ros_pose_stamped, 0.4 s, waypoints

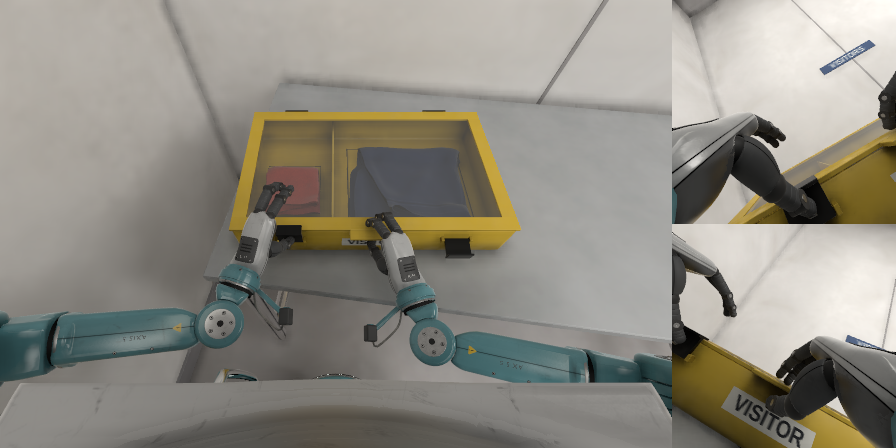R 416 -72 87, 76 34 -55, 59 -1 81, 29, tips 15 25 125, 21 68 125, 3 69 125. L 435 92 126, 77 -35 -53, -56 0 -83, 90, tips 16 7 124, 21 -99 125, 4 -98 126. Base. Head 0 58. Camera 118 0 602, 53 0 -85, 0 -100 0
right_pose: {position: {x: 0.4164, y: -0.0719, z: 0.0873}, orientation: {x: 0.567, y: 0.673, z: 0.426, w: 0.208}}
right_gripper: {position: 0.0285}
right_thumb: {thumb_x: 0.0152, thumb_y: 0.0251, thumb_z: 0.1245}
right_index: {index_x: 0.0211, index_y: 0.0685, index_z: 0.1251}
right_middle: {middle_x: 0.0033, middle_y: 0.0688, middle_z: 0.1254}
left_pose: {position: {x: 0.4350, y: 0.0921, z: 0.1256}, orientation: {x: -0.556, y: 0.674, z: -0.435, w: 0.216}}
left_gripper: {position: 0.0904}
left_thumb: {thumb_x: 0.0156, thumb_y: 0.0069, thumb_z: 0.1241}
left_index: {index_x: 0.0213, index_y: -0.0988, index_z: 0.1254}
left_middle: {middle_x: 0.0040, middle_y: -0.0982, middle_z: 0.1255}
base: {forward: 0.0000, left: 0.0000, turn_left: 0.000}
head: {pan: -0.001, tilt: 1.012}

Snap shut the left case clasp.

right_pose: {position: {x: 0.3939, y: -0.0778, z: 0.0867}, orientation: {x: 0.562, y: 0.675, z: 0.430, w: 0.210}}
right_gripper: {position: 0.0294}
right_thumb: {thumb_x: 0.0150, thumb_y: 0.0208, thumb_z: 0.1245}
right_index: {index_x: 0.0211, index_y: 0.0730, index_z: 0.1251}
right_middle: {middle_x: 0.0042, middle_y: 0.0622, middle_z: 0.1215}
left_pose: {position: {x: 0.4139, y: 0.0869, z: 0.1184}, orientation: {x: -0.555, y: 0.673, z: -0.437, w: 0.219}}
left_gripper: {position: 0.0773}
left_thumb: {thumb_x: 0.0156, thumb_y: -0.0020, thumb_z: 0.1261}
left_index: {index_x: 0.0213, index_y: -0.0939, index_z: 0.1264}
left_middle: {middle_x: 0.0040, middle_y: -0.0955, middle_z: 0.1255}
